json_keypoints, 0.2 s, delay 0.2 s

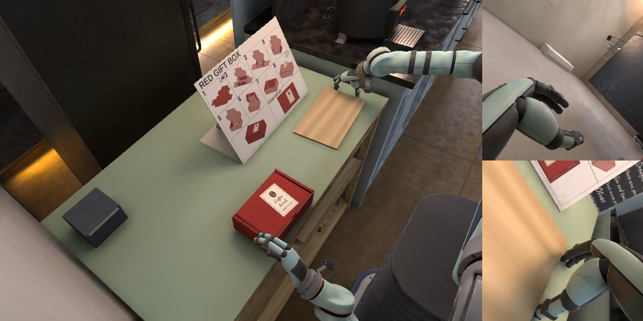R 560 -479 13, 0 -20 -98, 100 1 0, 70, tips 12 -2 105, 17 80 105, 4 80 105. L 433 247 140, 99 3 -17, -17 -5 -99, 40, tips 12 -13 105, 18 -65 105, 4 -65 105. Base. Camera 232 505 853, 42 -46 -78, -80 -60 -7
{"right": {"points": [560.5, -454.9, 130.0, 515.3, -479.9, 12.7, 605.2, -478.9, 12.3], "thumb": [12.4, -2.0, 104.7], "index": [17.5, 80.5, 105.1], "middle": [3.5, 80.4, 105.3]}, "left": {"points": [314.4, 243.1, 160.5, 427.8, 245.2, 111.1, 437.6, 248.1, 169.8], "thumb": [12.2, -13.0, 104.8], "index": [18.2, -65.1, 105.2], "middle": [3.6, -65.3, 105.2]}, "base": [0.0, 0.0, 0.000]}

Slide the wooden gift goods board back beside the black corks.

{"right": {"points": [554.7, -409.1, 128.9, 509.4, -433.7, 11.6, 599.3, -433.6, 11.3], "thumb": [13.0, -2.2, 104.7], "index": [17.7, 80.3, 105.1]}, "left": {"points": [314.1, 243.3, 160.5, 427.5, 245.3, 111.2, 437.3, 248.3, 169.8], "thumb": [12.4, -13.1, 104.8], "index": [18.2, -65.2, 105.2], "middle": [3.0, -64.6, 105.2]}, "base": [0.0, 0.1, 0.000]}
